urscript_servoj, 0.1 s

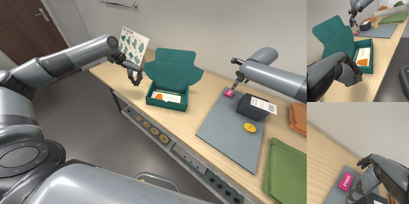R joints 77 66 -81 81 60 -64 74, 732 -362 919, 0 0 -100, 84 -54 0, 93, tips 17 -8 123, 29 101 125, 6 101 125, -17 101 121. L joints 56 78 -46 102 116 -69 -20, 553 224 943, -23 -8 -97, -52 85 6, 0, tips 16 -40 123, 24 -51 125, 6 -50 125, -13 -52 121. Torso joints 566. Base. Camera 126 19 1318, 63 16 -76, 24 -97 0
servoj([1.3403, 1.1516, -1.4148, 1.4087, 1.0545, -1.1244, 1.2913]) # right
rq_move(9) # right
set_thumb([0.017, -0.008, 0.123]) # right
set_index([0.029, 0.101, 0.125]) # right
set_middle([0.006, 0.101, 0.125]) # right
set_ring([-0.017, 0.101, 0.121]) # right
servoj([0.9852, 1.3571, -0.8098, 1.7871, 2.0177, -1.2086, -0.3506]) # left
rq_move(255) # left
set_thumb([0.016, -0.040, 0.123]) # left
set_index([0.024, -0.051, 0.125]) # left
set_middle([0.006, -0.050, 0.125]) # left
set_ring([-0.013, -0.052, 0.121]) # left
set_torso([0.566])
set_base([0.000, 0.000, 0.0000])

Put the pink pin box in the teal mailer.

servoj([1.2925, 1.1076, -1.4254, 1.3468, 1.0235, -1.0682, 1.2976]) # right
rq_move(13) # right
set_thumb([0.017, -0.007, 0.123]) # right
set_index([0.029, 0.100, 0.125]) # right
set_middle([0.006, 0.100, 0.125]) # right
set_ring([-0.017, 0.100, 0.121]) # right
servoj([0.9870, 1.3534, -0.8112, 1.7837, 2.0159, -1.2100, -0.3500]) # left
set_thumb([0.017, -0.044, 0.123]) # left
set_index([0.024, -0.048, 0.124]) # left
set_middle([0.006, -0.050, 0.124]) # left
set_ring([-0.013, -0.051, 0.121]) # left
set_base([0.000, 0.000, 0.0005])
